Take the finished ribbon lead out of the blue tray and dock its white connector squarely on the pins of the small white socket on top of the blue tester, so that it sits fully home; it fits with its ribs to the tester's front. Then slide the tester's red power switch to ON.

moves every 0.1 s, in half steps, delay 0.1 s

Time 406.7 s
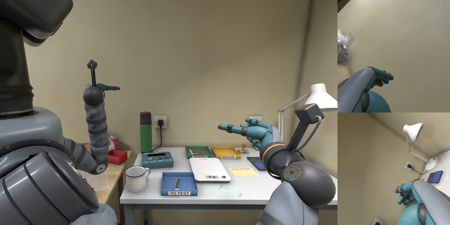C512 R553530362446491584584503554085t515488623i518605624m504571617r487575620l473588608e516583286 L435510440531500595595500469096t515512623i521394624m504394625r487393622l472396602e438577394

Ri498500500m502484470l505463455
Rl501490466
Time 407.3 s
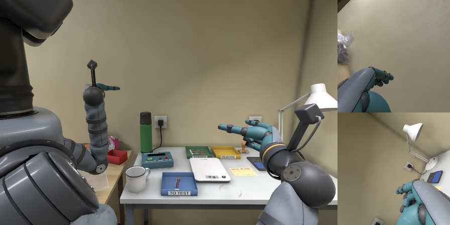C512 R553530362446491584584503555072t515488623i515606624m506544574r490540567l479539560e516583286 L435510440531500595595500469096t515512623i521394624m504394625r487393622l472396602e438577394

Li496500500m500544485r500542494l502524507
Li495500500m502554462r502563467l506554496
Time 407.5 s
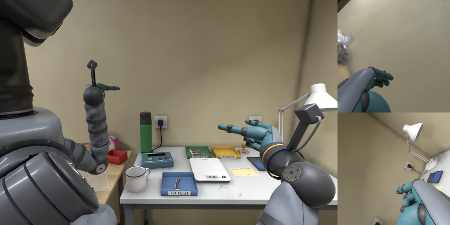C512 R553530362446491584584503555072t515488623i515606624m506544574r490540566l479539560e516583286 L435510440531500595595500469096t515512623i520394624m504407625r487401622l472398604e438577394

Lm502540457r503550448l507560468
Li498500500m502516470l505537455
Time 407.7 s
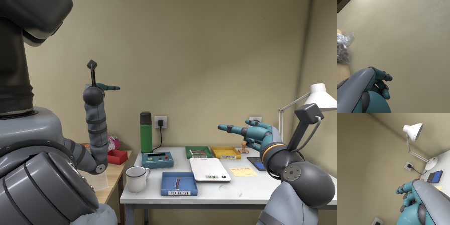C512 R553530362446491584584503555072t515488623i515606624m506544574r490540566l479539560e516583286 L435510440531500595595500469073t515512623i516396624m505453590r489458590l477451597e438577394

Ll501510466
Lm500501494l500500486
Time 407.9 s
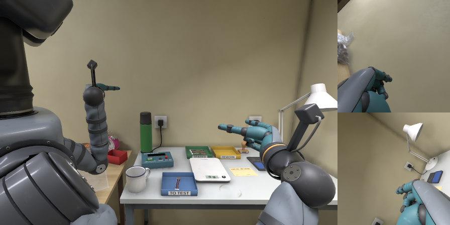C512 R553530362446491584584503555072t515488623i515606624m506544574r490540566l479539560e516583286 L435510440531500595595500469072t515512623i515395624m506456579r490461571l479462566e438577394

Li500501500m500500496r500499495l500499494
R496500502498500498500t500506502i500495502 L498498500t500494501i500506501m500500497
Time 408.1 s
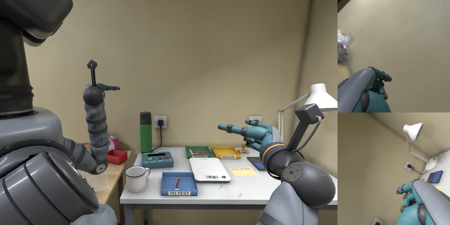C512 R553530362446491584584503555072t515488623i515606624m506544574r490540566l479539560e516583286 L435510440531500595595500469072t515512623i515395624m506456576r490461569l478462562e438577394

R492502505494502496500t500511502i500489502 L498496500t500489501i500511501
R487506511488502495500t500511501i500489501 L500492500502502502500t500488501i500514501
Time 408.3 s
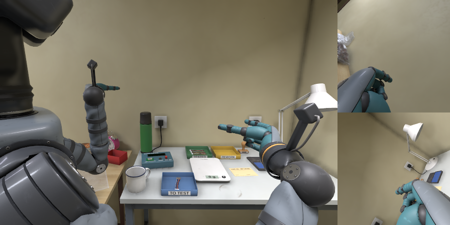C512 R552531363446493584584503554063t515493625i515600626m506544574r490540566l479539560e517583286 L436510440531500595595500469062t515506624i515402625m506456575r490460566l479461560e439577394

R481510518481504493500t500510499i500488496 L502486498504504502500t500487500i500514500
R478514526475506490500t500508496i500490491 L502482498504504504500t500488500i500513500
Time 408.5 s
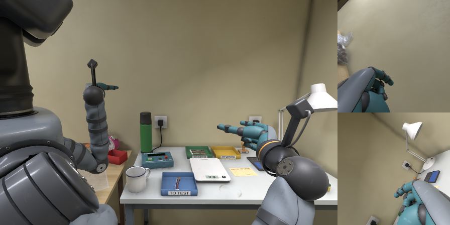C512 R551532364447498585585504553054t515499625i515593626m506544574r490540566l479539560e517582285 L436509440532500595595502468053t515500624i515409625m506456575r490460566l479461560e439576394

R472516530469506488500t500510490i500488484 L504478500506504504500t500487500i500513500
R471518532467506487500t501512483i501489486 L508474499506504505500t500487500i500512500
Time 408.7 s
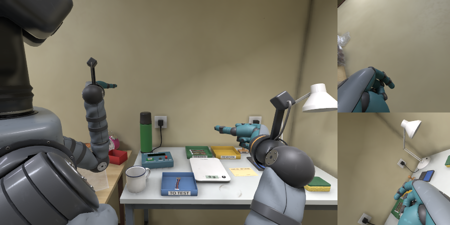C512 R549534367449509585586506551044t515505622i516585619m506544574r490540566l479539560e519581284 L437507440533498594594503467041t515492624i515417625m506456575r490460566l479461560e439575395

R471518532467506487500t500509486i501490492 L510470499508506505500t500489500i500512500
R471518532467506487500t500511492i501491498 L510464499509508507500t500491500i500505500
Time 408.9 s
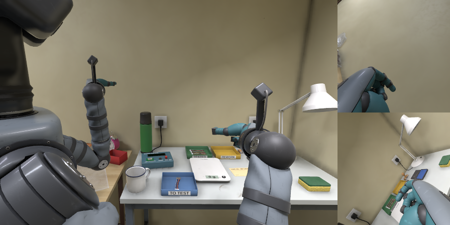C512 R546537371452523585587508548032t517514611i516577609m506544574r490540566l479539560e521578284 L438504440535497594594506465029t515484624i516425625m506456575r490460566l479461560e440574396

R471518532467506487500t501510497i501495499e524470528 L510460497511508507500t500491500i500504500
R471518532467506489500t500503499i500497499 L512458497511508507500t500499500i500504500
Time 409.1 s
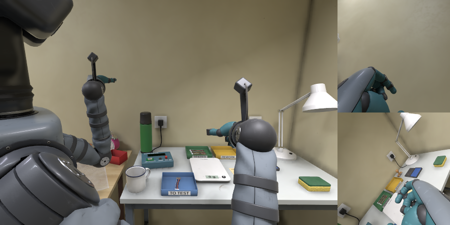C512 R542540376456539581589510544021t516521607i517571608m506544574r490540566l479539560e526573287 L440498440539493592592511462020t515478624i516429625m506456575r490460566l479461560e441570398

R471518534469506488500t500505498i501492497m500500498r500501498l500500498 L514458499511508509500t501489497i501516496m500500497r500500498l500500498e494474525
R471520534469506486500t500501500i500499500m500499500r500501500l501500500 L514458499511508509500t500497500i499502500m500500499r500499500l501500500e481472536
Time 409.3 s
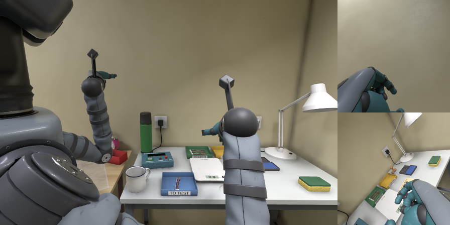C512 R540543379460550577591512540018t516523606i517568607m506544573r490540566l478539559e528569291 L442493440542491590590516460014t515475624i516435625m506456574r490460566l478461559e441567401

R469522535467506487500m500500501 L512456499511510507500t501490498i501507498m500500499r500500499l500500499e482472532
R469526535467506487500t500502500i500499500m500500501r499500500l501500500 L512456499511510507500t499503501i499494502m500500502r500500501l500500501e494474521
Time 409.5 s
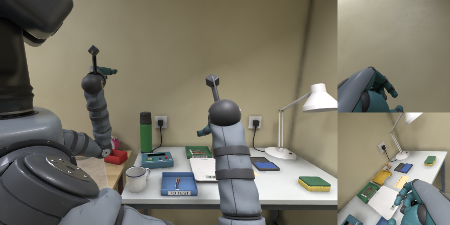C512 R538545382463559572592512537016t516524606i517567607m506543573r490541566l479539559e529567294 L443490440544489589589519458010t516472624i516437624m506456573r490460566l479461559e440566403

R471534534467506487500t501501500i500501501r500499500 L512458497511508509500t499503501
R471546534469506488500e502474548 L514458497513508509500m500500501
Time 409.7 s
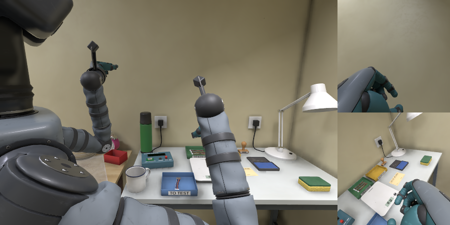C512 R535549386468569565593512534015t517525606i517567607m506544574r490541566l479539559e530564300 L445485440548488587587524456009t516471624i516436625m506456574r490460566l479461559e439562405

R471554534469506488500e503468540 L514456497513510507500
R471560534467506487500l500500501e503462540 L514456497511510507500e512480503
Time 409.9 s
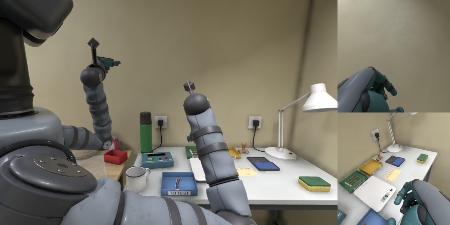C512 R532555390473578556595512530016t517525606i517569608m506544574r490540566l479539559e531561305 L447480440551485585584529455014t515473624i515433626m506456574r490460566l479461560e439560407

R471564534467506487500e500462544 L514456497511508509500
R471566534467506489500e492462551 L514458497511508509500
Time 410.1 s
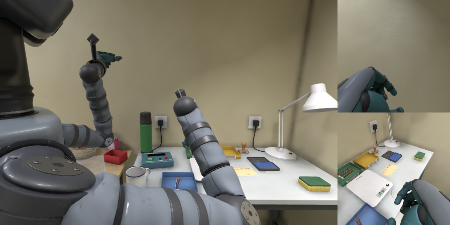C512 R529562394478586546596510526016t517525606i517569608m506544574r490540566l479539560e531557309 L449475440554484582582533453014t515474624i515433626m506456574r490460566l479461560e441557407

R471566534467506489500e485464557 L512458497511508507500
R469566537469506486500e477464562 L512460497511508507500
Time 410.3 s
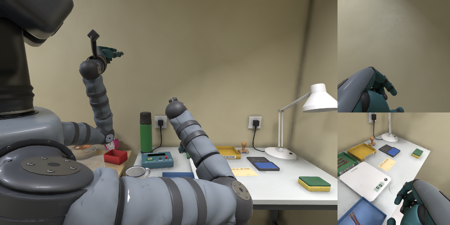C512 R526570397483592535597509522016t517525606i517569608m506544574r490540566l479539560e530552315 L451471440557482580579538452014t515474624i515433626m506456574r490460566l479461560e441554408

R471568536469506486500e466464571 L512462497511508507500
R471568536467506489500e454468574 L510466497508506505500
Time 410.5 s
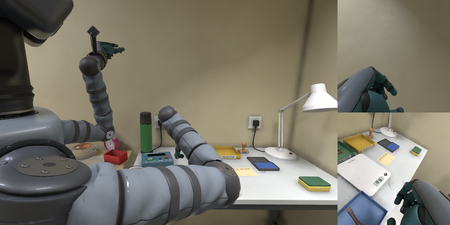C512 R523578401489596524598507519016t517525606i517569608m506544574r490540566l479539560e528548322 L453466440560481577576542451014t515474624i515433626m506456574r490460566l479461560e441551409

R471568534467506489500e442474575 L508472497506506505500
R472562530471506488500e434478572 L508476495506506505500
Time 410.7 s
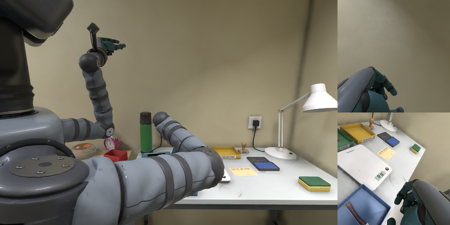C512 R519588406494600508599504515016t517525606i517569608m506544574r490540566l479539560e520543334 L454462440563480575574546450014t515474624i515433626m506456574r490460566l479461560e441547411

R478554528475504488500 L506480496506504504500
R484542521481504491500 L504486496504502502500
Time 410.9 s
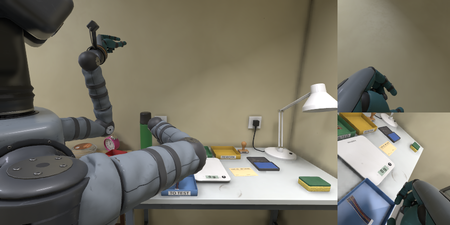C512 R517594409499600498599501513016t517525606i517569608m506544574r490540566l479539560e512542342 L455460440565479574572548450014t515474624i515433626m506456574r490460566l479461560e441546411

R489528511488502495500 L504490496
R494514502494502496500
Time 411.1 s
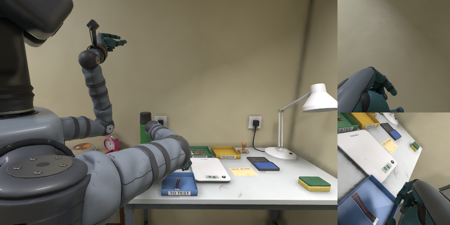C512 R516597411501600492599500512016t517525606i517569608m506544574r490540566l479539560e506543345 L455459440565479573572548450014t515474624i515433626m506456574r490460566l479461560e441545411

hold
R500500498500500500500
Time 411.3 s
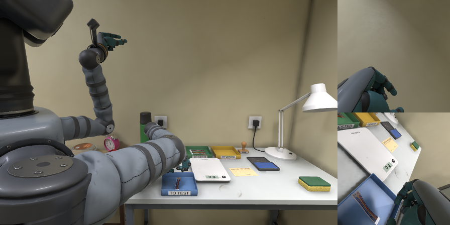C512 R516598411502600491599499511016t517525606i517569608m506544574r490540566l479539560e505543346 L455459439565479573572548450014t515474624i515433626m506456574r490460566l479461560e441545411

L500498496
L500498496502500500500
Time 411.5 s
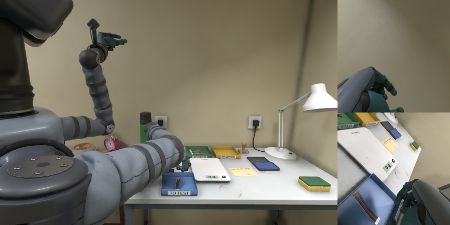C512 R516598411501600491599500511016t517525606i517569608m506544574r490540566l479539560e505543346 L455459439565479573572548450014t515474624i515433626m506456574r490460566l479461560e441545411

hold
hold
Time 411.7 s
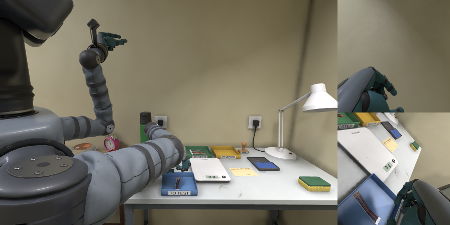C512 R516598411501600491599500512016t517525606i517569608m506544574r490540566l479539560e505543346 L455459439565479573572549450014t515474624i515433626m506456574r490460566l479461560e441545411

hold
R502498494
R501498492 L499498492
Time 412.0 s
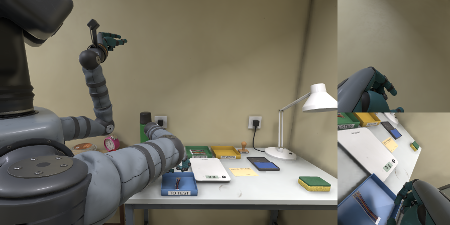C512 R516598411501600491599500512016t517525606i517569608m506544574r490540566l479539560e505543346 L455459439565478573572549450014t515474624i515433626m506456574r490460566l479461560e441546411

hold
hold
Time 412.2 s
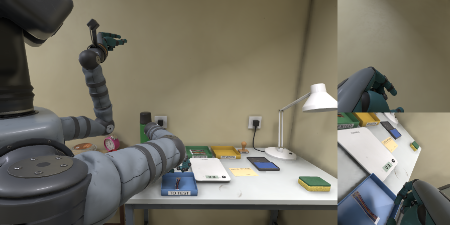C512 R516598411501600491599500512016t517525606i517569608m506544574r490540566l479539560e505543346 L455459439565479573572549450014t515474624i515433626m506456574r490460566l479461560e441545411

R498498496
hold
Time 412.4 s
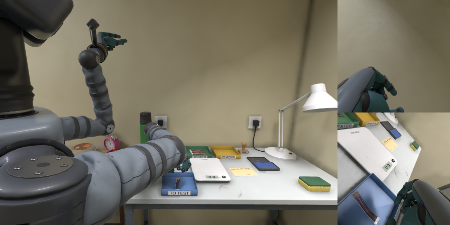C512 R516598411501600491599500512016t517525606i517569608m506544574r490540566l479539560e505543346 L455459439565479573572549450014t515474624i515433626m506456574r490460566l479461560e441545411

R500500496
R500508496
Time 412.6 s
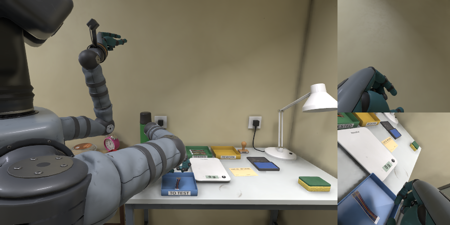C512 R516598411501600491599500512016t517525606i517569608m506544574r490540566l479539560e505543346 L455459439565478573572549450014t515474624i515433626m506456574r490460566l479461560e441545411

R500522496
R498540498500498500500
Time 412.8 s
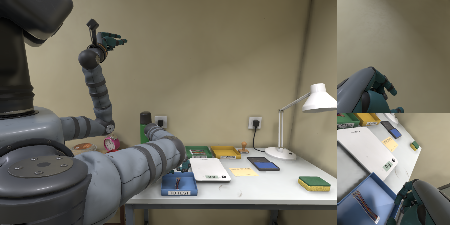C512 R516599411501600491599500512016t517525606i517569608m506544574r490540566l479539560e505544346 L455459439565479573572549450014t515474624i515433626m506456574r490460566l479461560e441545411

R496554498
R496556500500498502500
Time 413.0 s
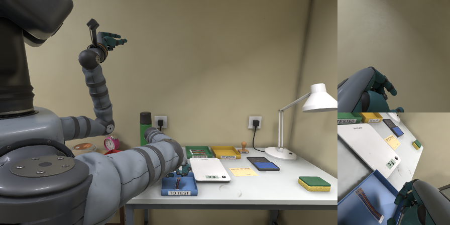C512 R515606411501600491599500512016t517525606i517569608m506544574r490540566l479539560e503547346 L455459439565479573572549450014t515474624i515433626m506456574r490460566l479461560e441545411

R498554498
R500542498
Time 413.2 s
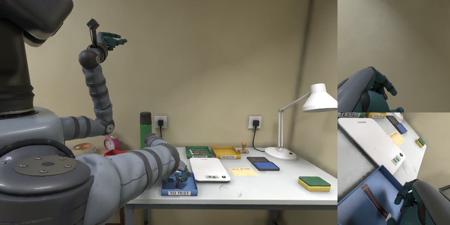C512 R515612411501600491599501513016t518525606i517569608m506544574r490540566l479539560e501550346 L455459439565479573572549450014t515474624i515433626m506456574r490460566l479461560e441545411

R500530496
R498518496
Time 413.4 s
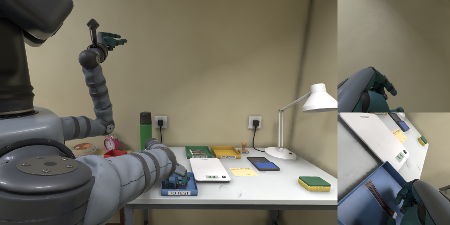C512 R515616411501600491599501513016t518525606i517569608m506544574r490540566l479539560e500552346 L455459439565479573572549450014t515474624i515433626m506456574r490460566l479461560e441545411

R500510496
R500504496
